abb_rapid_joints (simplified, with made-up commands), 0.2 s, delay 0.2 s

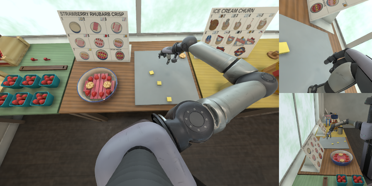R joints 91 97 81 107 -87 -45 -9, 442 -376 81, 0 1 -100, 96 29 0, 40, tips 12 3 105, 13 74 106, 5 37 62, -8 34 55. Torso joints 713. Base. Head -26 67. Camera 102 -28 581, 35 -17 -92, -44 -90 0
MoveAbsJ [90.6,97.1,80.8,107.2,-86.5,-44.9,-9.5], v10, fine, tool0;
g_MoveTo 39.6;
Set_thumb [12.2,3.5,104.7];
Set_index [12.5,74.3,105.5];
Set_middle [4.7,37.0,62.4];
Set_ring [-8.3,33.9,55.3];
Set_torso [712.5];
Set_base [0.0,0.0,0.0];
Set_head [-26.0,67.0];

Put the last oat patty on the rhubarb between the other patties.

MoveAbsJ [87.8,94.8,82.8,84.2,-71.3,-46.7,-29.6], v500, fine, tool0;
g_MoveTo 39.9;
Set_thumb [12.2,3.6,104.7];
Set_index [12.6,74.5,105.5];
Set_middle [5.2,37.1,61.9];
Set_base [-0.1,-0.1,0.0];
Set_head [-26.0,66.8];
